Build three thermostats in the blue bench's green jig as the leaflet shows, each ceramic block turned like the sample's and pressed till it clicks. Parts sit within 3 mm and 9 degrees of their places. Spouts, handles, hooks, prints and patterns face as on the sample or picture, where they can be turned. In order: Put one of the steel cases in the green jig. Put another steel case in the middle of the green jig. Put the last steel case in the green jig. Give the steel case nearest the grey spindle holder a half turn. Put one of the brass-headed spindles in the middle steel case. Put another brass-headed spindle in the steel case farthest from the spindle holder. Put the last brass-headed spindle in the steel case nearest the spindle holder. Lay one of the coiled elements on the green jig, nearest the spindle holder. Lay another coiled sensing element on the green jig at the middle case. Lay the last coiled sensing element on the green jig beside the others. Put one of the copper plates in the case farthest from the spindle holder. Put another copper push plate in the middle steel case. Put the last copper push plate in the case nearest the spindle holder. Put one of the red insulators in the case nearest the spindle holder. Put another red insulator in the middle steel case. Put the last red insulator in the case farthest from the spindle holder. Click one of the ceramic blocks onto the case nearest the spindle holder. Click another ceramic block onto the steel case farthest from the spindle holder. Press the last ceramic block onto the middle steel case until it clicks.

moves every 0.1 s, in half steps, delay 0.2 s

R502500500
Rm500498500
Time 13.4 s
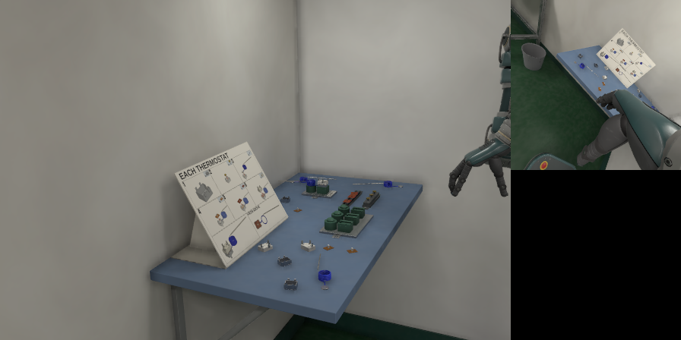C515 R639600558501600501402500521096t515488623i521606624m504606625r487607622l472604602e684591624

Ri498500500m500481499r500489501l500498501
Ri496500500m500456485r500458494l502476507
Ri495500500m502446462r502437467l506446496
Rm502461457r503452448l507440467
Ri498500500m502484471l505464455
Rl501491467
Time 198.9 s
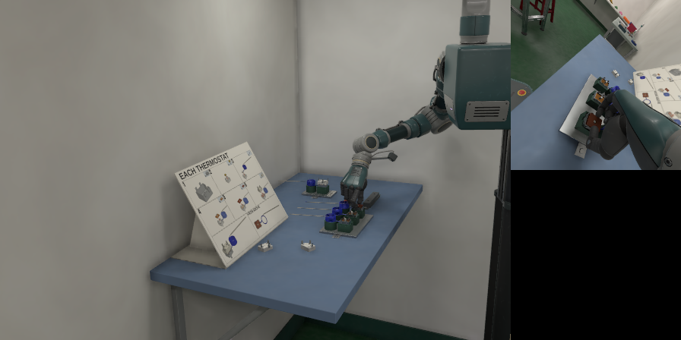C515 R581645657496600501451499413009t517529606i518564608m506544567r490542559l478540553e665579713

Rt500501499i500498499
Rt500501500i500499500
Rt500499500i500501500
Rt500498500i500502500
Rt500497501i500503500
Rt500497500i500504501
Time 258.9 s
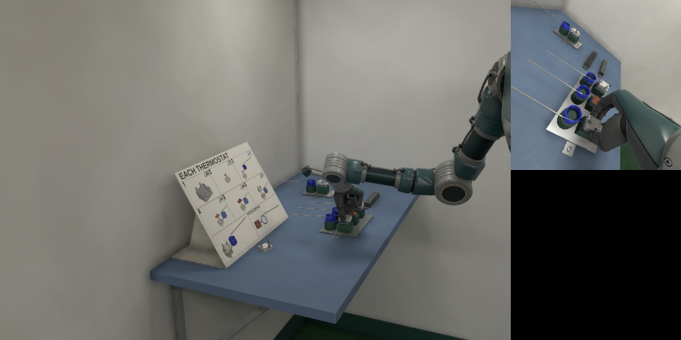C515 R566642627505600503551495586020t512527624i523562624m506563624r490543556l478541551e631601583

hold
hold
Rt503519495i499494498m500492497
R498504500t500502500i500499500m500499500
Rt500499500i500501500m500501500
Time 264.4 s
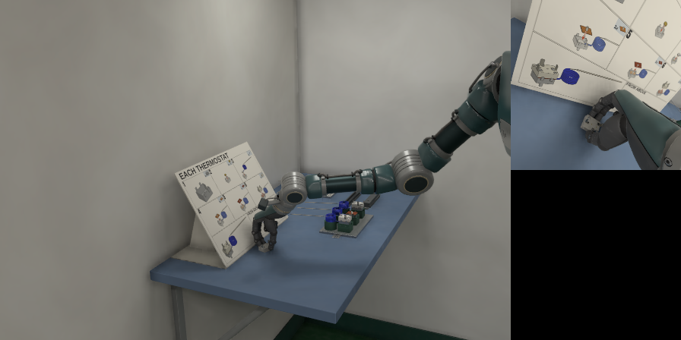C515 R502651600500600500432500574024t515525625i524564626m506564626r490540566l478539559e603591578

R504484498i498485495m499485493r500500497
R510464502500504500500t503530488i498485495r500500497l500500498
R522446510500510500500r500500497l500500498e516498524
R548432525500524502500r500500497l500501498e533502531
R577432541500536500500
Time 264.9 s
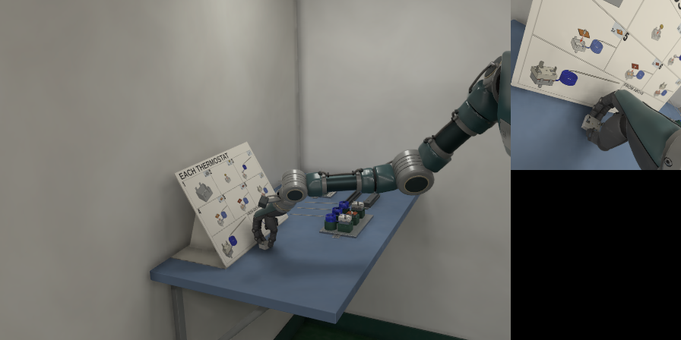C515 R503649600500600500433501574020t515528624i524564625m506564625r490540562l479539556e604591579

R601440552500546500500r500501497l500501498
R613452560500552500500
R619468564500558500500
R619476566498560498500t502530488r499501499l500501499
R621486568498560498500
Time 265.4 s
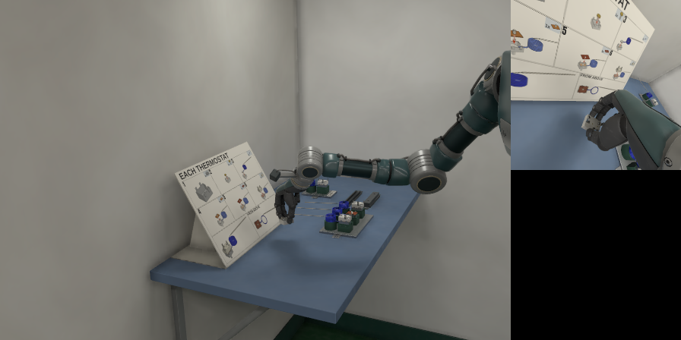C515 R522634611499600500459500591020t516528624i524564625m506564625r490541558l479541552e616594587

R621490570500558500500e558506521
R623498568500558500500r500501499e558504519
R621504568500558500500
R611512562500556498500
R597520554500548498500
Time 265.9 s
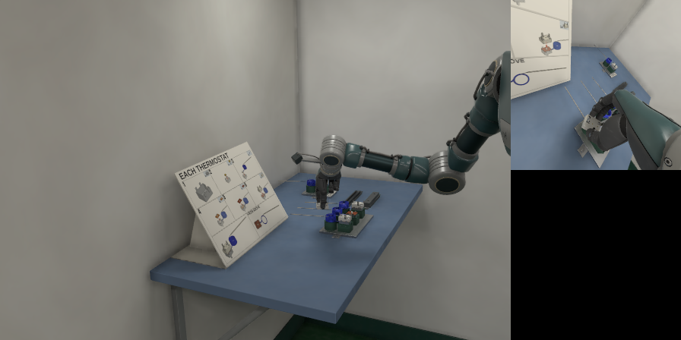C515 R554630630499600500513501599020t515528624i524564625m506564625r490542556l478542551e634597591

R573526541500536498500
R553528527500524500500
R526524512500514500500
R512518504
hold
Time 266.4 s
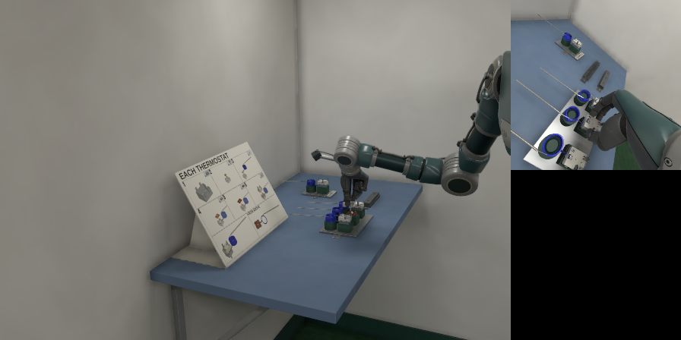C515 R573635641500600500544500590020t515528624i524564625m506564625r490542556l478542551e640598591

R502502498
R502500498
hold
hold
hold
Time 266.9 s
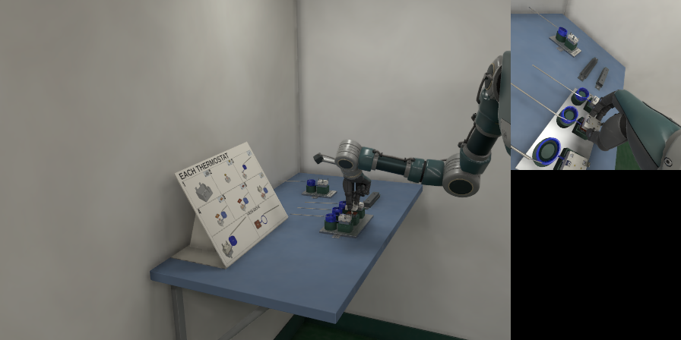C515 R574638641500600500546500589020t515528624i524564625m506564625r490542556l478542551e641598590

hold
R502500498502502500500
R502502498504506498500
R502506496506508496500
R500506498504506496500
R502508498502504498500
R502508498
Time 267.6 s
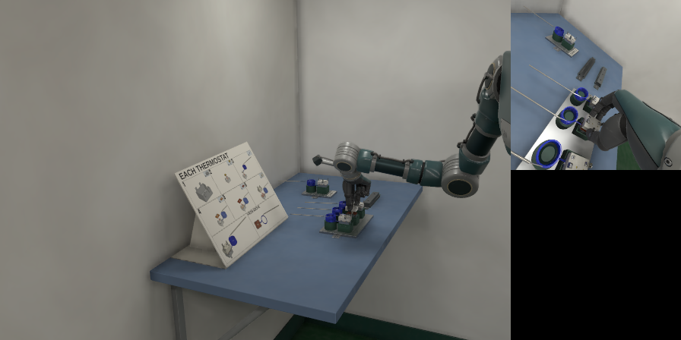C515 R574639641502600502549497587020t515528624i524564625m506564625r490542556l478542551e640599590

R502506498
R502506498
R502506498
R502510498
R502512498
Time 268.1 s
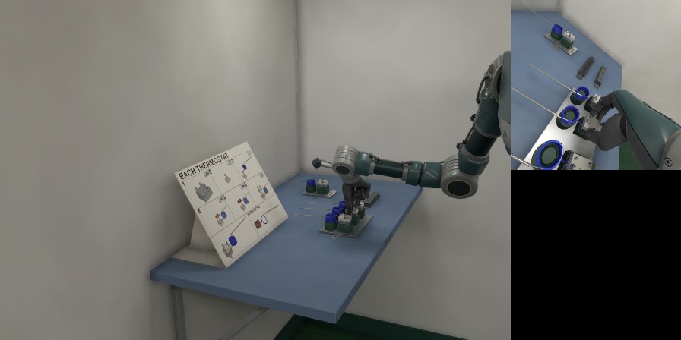C515 R574641642502600503550497587020t515528624i524564625m506564625r490542556l478542551e639599589

R502516498
R502520498
R502524498
R502528498t502531488m500486495r500501500
R502532498t504531488e502500500
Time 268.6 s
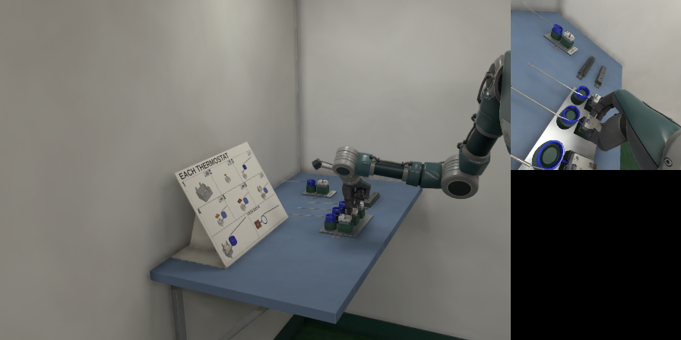C515 R574642642502600503550496586020t515528624i524563625m506564624r490542556l478542551e639599589

R502536498
R500540498
R500544498
R496504502500500500500
hold
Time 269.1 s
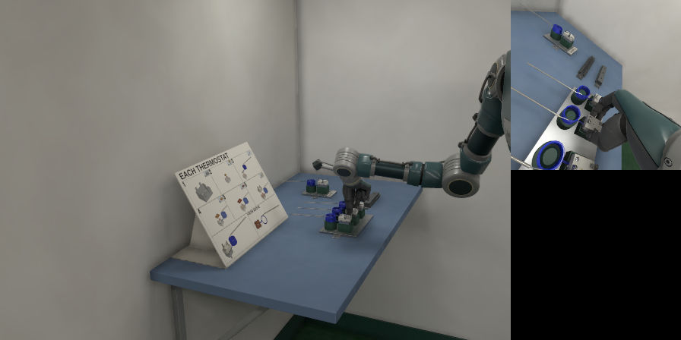C515 R574642642501600504550496586020t514527624i523562624m507563623r490543556l478542551e639599589

hold
R500506500
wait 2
R498504500
hold
R498502500
hold
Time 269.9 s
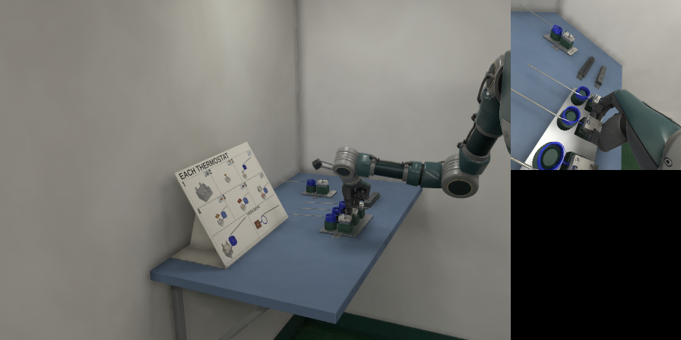C515 R574642642501600504551496586020t514527624i523562624m507563624r490543556l478542551e639599589

hold
Rt503525492i499490497m499490496
R500502500t501509498i500497499m500496499
Rt500499500i500501500m500501500
R500500500t500499500
R498492500t500499500i500502500m500502500
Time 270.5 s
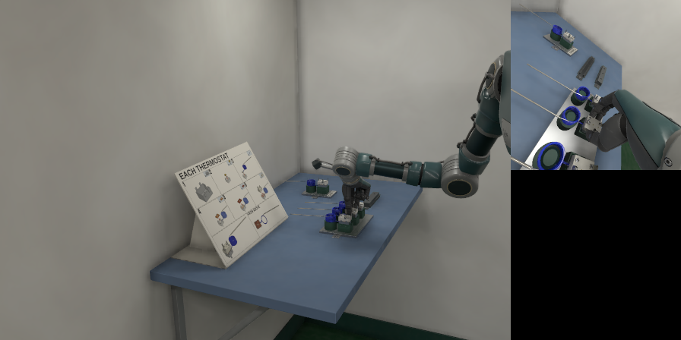C515 R574642642501600504551496586022t514525624i523562624m507563624r490543556l478542551e639599589

R500480498t501499500i500503500m500503500
R502464498t501496499i500506500m500506500r500499501l500499501
R502450494t501492500i500512501m500511501r500500503l500498504
R498428484t501488500i500515501m500515501r500500504l500499503
R493414472t500491500r500499503l501498503
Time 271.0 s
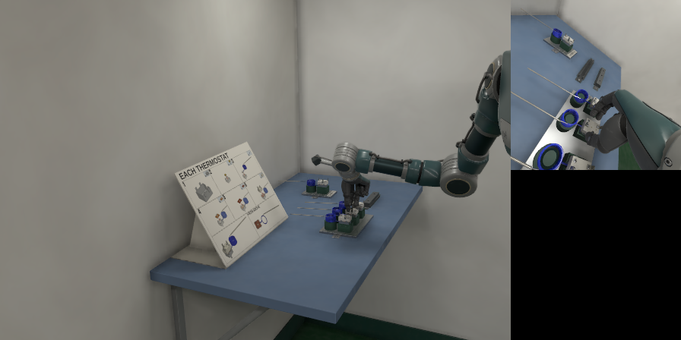C515 R574637642501600504550496586032t514521624i523568625m507569625r490542557l478541552e639598590

R489424462t500496500i500506500r500497504l501498503e474502490
R487446454m499502500r500498504l501499503e447532433
R487462450r500498503e430544397
R487468448r500500502l500500501e430536393
R485470438502502498500r500500502l500500501e434522401
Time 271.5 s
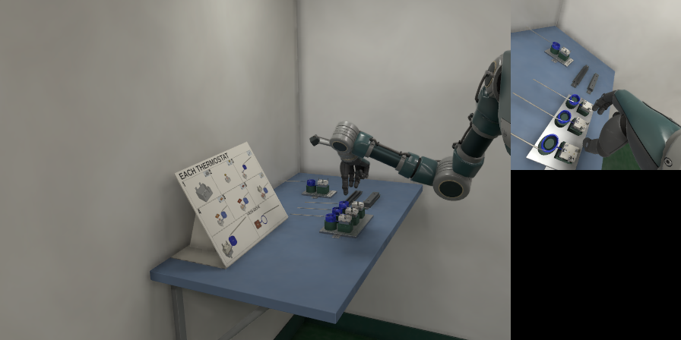C515 R571621635501600504550497586055t515511624i523582625m506582625r490540563l479538558e633599587

R477474420e436514393
R474482412l500501501e444508399
R477492424e463502421
R485500448e479502450
R491502470
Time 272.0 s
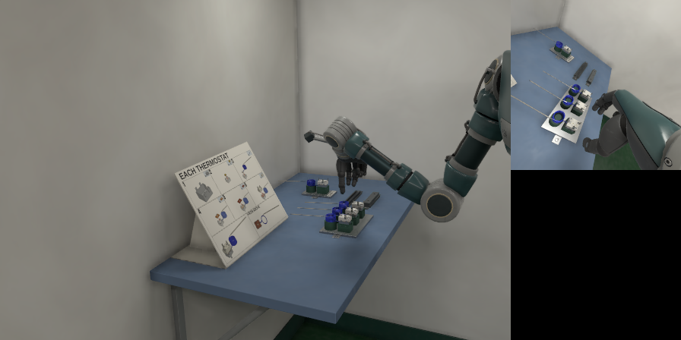C515 R565614615501600504550496586055t515511624i523582625m506582625r490540566l478539559e616606556

R496502484
R498502490
R500502494
hold
hold
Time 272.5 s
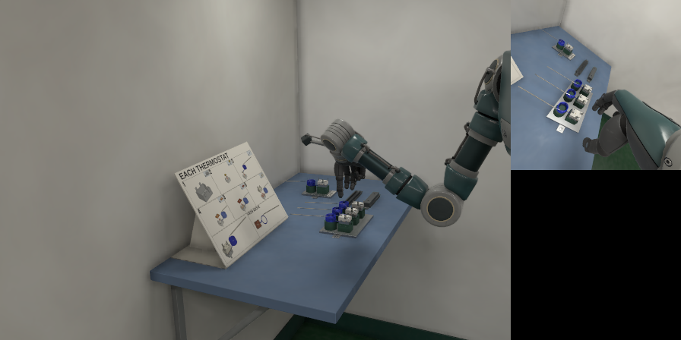C515 R563615611502600504550496586055t515511624i523582625m506582625r490540566l478539559e615606553

hold
hold
hold
hold
hold
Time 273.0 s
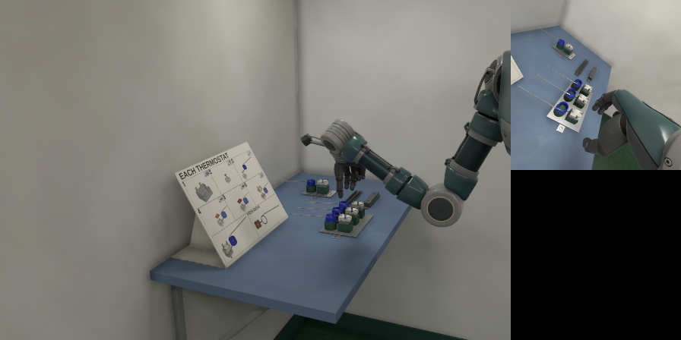C515 R563615611502600504550496586055t515511624i523582625m506582625r490540566l478539559e615606553

hold
R502500496
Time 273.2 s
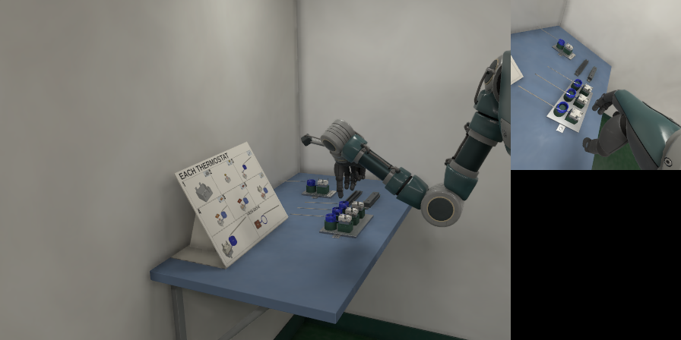C515 R563615611502600504550496586055t515511624i523582625m506582625r490540566l478539559e615606553

hold
hold
hold
hold
hold
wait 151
done
